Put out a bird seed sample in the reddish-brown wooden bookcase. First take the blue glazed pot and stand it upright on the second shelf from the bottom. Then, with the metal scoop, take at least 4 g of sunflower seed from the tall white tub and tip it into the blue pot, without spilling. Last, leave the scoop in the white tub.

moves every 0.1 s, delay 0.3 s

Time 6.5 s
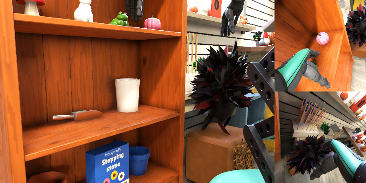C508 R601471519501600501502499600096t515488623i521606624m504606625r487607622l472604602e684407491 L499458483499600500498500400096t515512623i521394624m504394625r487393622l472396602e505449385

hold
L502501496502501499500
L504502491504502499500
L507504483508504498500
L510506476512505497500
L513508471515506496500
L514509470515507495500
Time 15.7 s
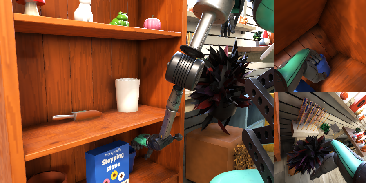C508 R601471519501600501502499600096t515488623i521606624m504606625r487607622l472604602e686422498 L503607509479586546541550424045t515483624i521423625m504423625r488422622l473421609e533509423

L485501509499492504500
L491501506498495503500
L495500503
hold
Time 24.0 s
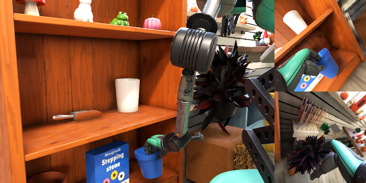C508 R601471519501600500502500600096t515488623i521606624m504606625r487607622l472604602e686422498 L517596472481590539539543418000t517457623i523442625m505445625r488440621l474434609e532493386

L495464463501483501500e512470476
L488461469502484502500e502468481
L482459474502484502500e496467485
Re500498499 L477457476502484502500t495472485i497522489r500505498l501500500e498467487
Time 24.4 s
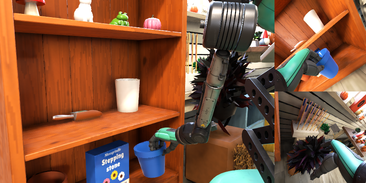C508 R601471519501600501502499600096t515488623i521606624m504606625r487607622l472604602e686422498 L519583452471590532559543432000t517457623i523442625m505445625r488440622l474434609e545482370

L475456478502485503500e503466487
L475455480501485503500e497467492
L476454483499484504500e499468493
L476452486498483504500e513473492
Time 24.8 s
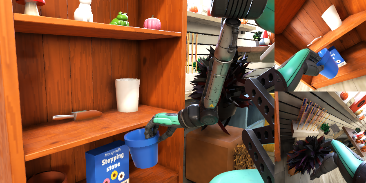C508 R601471519501600501502499600096t515488623i521606624m504606625r487607622l472604602e686422497 L512565439463589526573546449000t517457623i522442625m505445625r488440622l474434609e545467363

L477452488497483504500e521479493
L479456496496485505500t499473486i503522490l499500500
L482463505496488504500
L488476520498492503500
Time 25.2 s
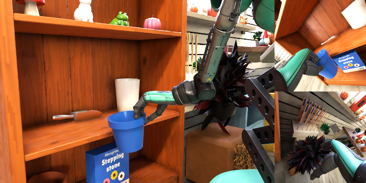C508 R601471519501600501502499600096t515488623i521606624m504606625r487607622l472604602e686423498 L501546431454588515581548466000t514457623i517442625m504444625r488442621l474434609e547452359

L494488534499495503500
L498497547
L500502554500499501500
L502504556
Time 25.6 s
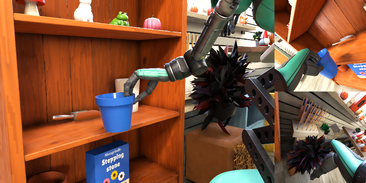C508 R601471519501600501502499600096t515488623i521606624m504606625r487607622l472604602e686423498 L493531433449586502584550479000t515457623i522442625m505444625r488441621l474433609e550451358

L502504556e478555539
L502504556500501501500
L502504555
L502504548
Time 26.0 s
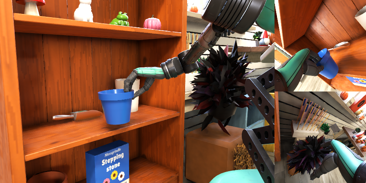C508 R601471519501600501502499600096t515488623i521606624m504606625r487607622l472604602e686423498 L493531454448586500584551481000t515457623i522442625m505444625r488440621l474433609e542476368

L502505538
L501508524
L501509513
L501508505t499472486l498501500
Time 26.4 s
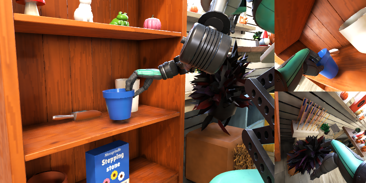C508 R601471519501600501502499600096t515488623i521606624m504606625r487607622l472604602e686423498 L493534477448585500584551481000t515457623i522442625m505444625r488440621l474433609e535495387

L501506501
L500504499
hold
Lr500505498l501502500
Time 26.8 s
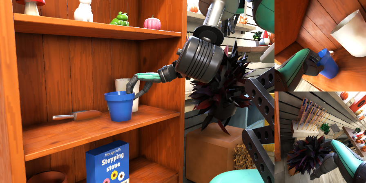C508 R601471519501600501502499600096t515488623i521606624m504606625r487607622l472604602e686423498 L493538484448585500584551481000t515457623i522442625m505444625r488440621l473433609e535500394

L500501500t499479490i498516493m500507496r500504498l501501500
Lt499493497i499506498m500502499r500501499l500501500
Lt500501500i500499500m500499500r500499500l499499500
Lt500501500i501499500m500499500r500499500l499498500
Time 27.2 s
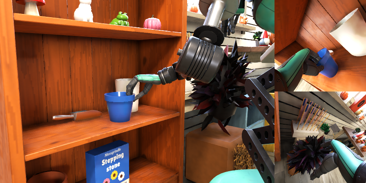C508 R601471519501600501502499600096t515488623i521606624m504606625r487607622l472604602e686423498 L493539484448585500584551481000t515457623i522443625m505444625r488440621l472434609e535500394

Lt500502500i501499500m500498500r500498500l500497500
Lt500503500i500499499m500498499r500498500l500497500
Lt500508500i500495499m500495499r500494500l500494500
Lt500513501i500489500m500490500r500490500l500492500
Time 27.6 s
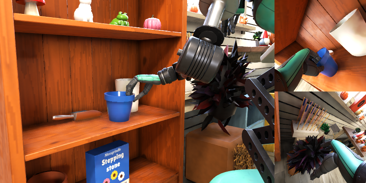C508 R601471519501600501502499600096t515488623i521606624m504606625r487607622l472604602e686423498 L493539484448585500584551481002t516459623i522440626m505442625r488438621l472433609e535500394

Li499491501l500491500
Li499497501m499496501r499496500l500496500
Li499502500r499502500l500501500
Lt500502500r499504500l500504500
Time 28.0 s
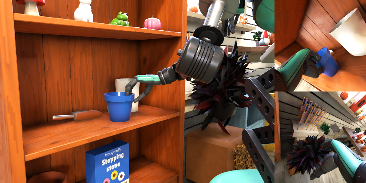C508 R601471519501600501502499600096t515488623i521606624m504606625r487607622l472604602e686423498 L493540484448585500584551481015t516466624i522435625m505437625r488432622l472426609e535500394

Lr500504500l500505500
Ll500505500
Ll500505500
L500498500l500503500
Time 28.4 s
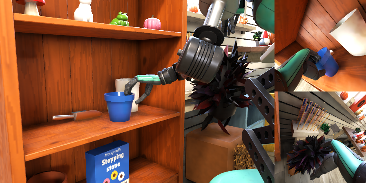C508 R601471519501600501502499600096t515488623i521606624m504606625r487607622l472604602e686423498 L493540484448585500584551481025t515473624i521432625m504432626r487430622l472424609e535500394

L501495500
L501491499
L502485499
L502479499
L497475499501500501500e493494497
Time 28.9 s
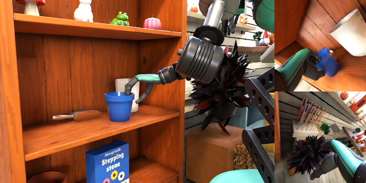C508 R601471519501600501502499600096t515488623i521606624m504606625r487607622l472604602e686423498 L493539484448585500584551481026t515474624i521432625m504433626r488432622l472430609e535500394

L491476498503501502500
L479480494506503505500
L469486491509504507500
L461490490511505508500
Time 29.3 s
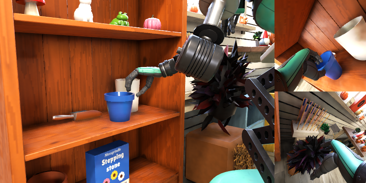C508 R601471519501600501502499600096t515488623i521606624m504606625r487607622l472604602e686423498 L493530484447585501583552481026t515474624i521432625m504433626r488432622l472430609e534499393

L457491489513505509500
L455492489514505510500
L455493489513506510500
L458493489512505509500
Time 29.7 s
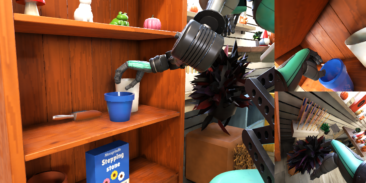C508 R601471519501600501502499600096t515488623i521606624m504606625r487607622l472604602e686423498 L483524482441580511578560483026t515474624i521432625m504433626r488432622l472430609e531491385

L463494490511504508500
L473496493508503506500
L483497496505502504500
L492498498
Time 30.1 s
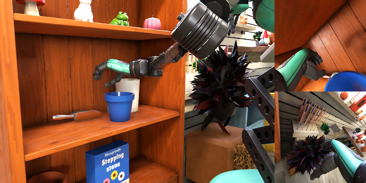C508 R601471519501600501502499600096t515488623i521606624m504606625r487607622l472604602e686423498 L463520478433567531568573489026t515474624i521432625m504433626r488432622l472430609e531484379

hold
hold
hold
hold
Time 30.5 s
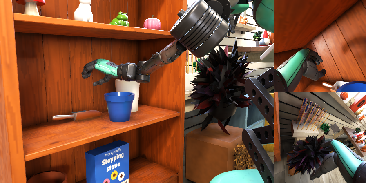C508 R601471519501600501502499600096t515488623i521606624m504606625r487607622l472604602e686423498 L453518475429558540562579494026t515474624i521432625m504433626r488432622l472430609e531484378

hold
Lt514494500i501489501m500495501r500499500
Lt538477492i502464498m500472504r499488502l499496500
L500500500t549457477i504443486m500440496r497460500l494482498
Lt536444462i505440473m500428480r496444490l490464490
Lt503442455i503464479m501450478r496444478l490457480
Lt489461470i502484487m501477484l494467479
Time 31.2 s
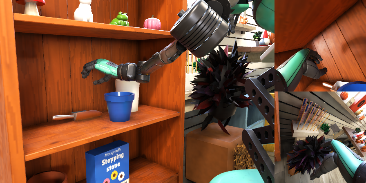C508 R601471519501600501502499600096t515488623i521606624m504606625r487607622l472604602e686423498 L453518475429558540562579494031t531468624i522419627m504424628r487429622l472429609e531484378

Lt491481484i501494494m501490491r499484488l498488491
Lt496494494i500504503m500498498r500492493l500497497
Lt502501500i498527512m500517510r501506504l500504503
Lt502504504i497549509m500545514r503531513l503517509
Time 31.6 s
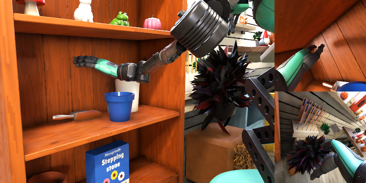C508 R601471519501600501502499600096t515488623i521606624m504606625r487607622l472604602e686422498 L453518475429558540562579494029t562402578i526362603m504354609r483365606l461384592e531484378

Lt504506505i497547500m500555504r504550509l505535508
Lt504505504i499531492m500544494r503550498l506542499
Lt505504502r501530494l504529495
Lt503503502m500508496
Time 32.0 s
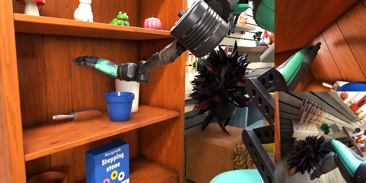C508 R601471519501600501502499600096t515488623i521606624m504606625r487607622l472604602e686423498 L453518475429558540562579494003t560398575i524388613m505371618r484370609l462387593e531484378

Lr500504498l500505497
hold
L497502499499502501500l500502498
L493506497498504503500
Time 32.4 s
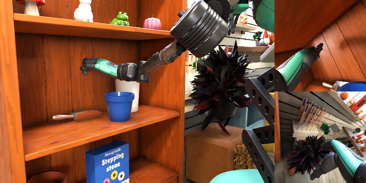C508 R601471519501600501502499600096t515488623i521606624m504606625r487607622l472604602e686423498 L453518475429558540562579494000t564404579i523419605m505415612r486419608l468428594e531484378

L488511496497507505500
L484516494496510506500
L480521492494513507500
L477523492493514507500e477485506
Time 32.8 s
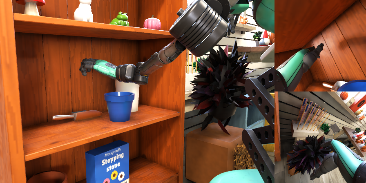C508 R601471519501600501502499600096t515488623i521606624m504606625r487607622l472604602e686422498 L451519475429558541560580491000t565405580i523419605m505416611r486421606l468431591e530483378

L476523492493514507500
L477523493493514507500
L477523495493513503500
L477525499492511498500
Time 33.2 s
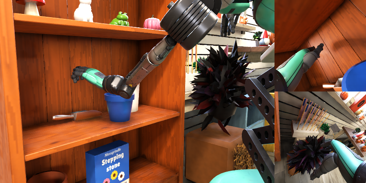C508 R601471519501600501502499600096t515488623i521606624m504606625r487607622l472604602e686423498 L443528472432554549548584475000t565405580i523419605m505416611r486421606l468431591e523479380

L477527503492508493500
L477528507491506489500
L479527508491504488500
L482524508492503489500
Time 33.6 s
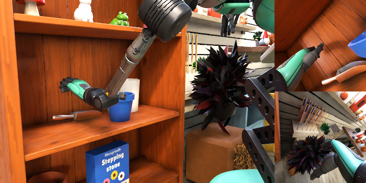C508 R601471519501600501502499600096t515488623i521606624m504606625r487607622l472604602e686423498 L435537471438556555538583459000t565405580i523419605m505416611r486421606l468431591e512474388

L486518506494502491500
L491510504496501494500
L496504501
L499501500
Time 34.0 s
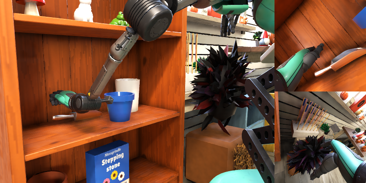C508 R601471519501600501502499600096t515488623i521606624m504606625r487607622l472604602e686423498 L426549474452571552545571446000t565405580i523419605m505416611r486421606l468431591e503473400

hold
hold
hold
hold
